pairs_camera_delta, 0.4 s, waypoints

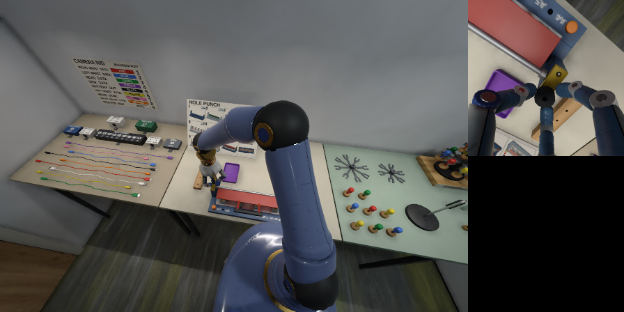R -94 111 761, 4 62 78, -100 -4 9, 27, tips 0 -22 146, 19 11 146, -17 11 146. Base. Camera 790, 0 -62 -79

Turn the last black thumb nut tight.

position x=+1 y=+1 z=+0 rotation rx=-0.5 ry=-32.6 rz=-41.6 grip=-1 thumb thumb_x=+0 thumb_y=+0 thumb_z=+0 index index_x=+0 index_y=+0 index_z=+0 middle middle_x=+1 middle_y=+0 middle_z=+0 | base forward=+0 left=+0 turn_left=+0.0
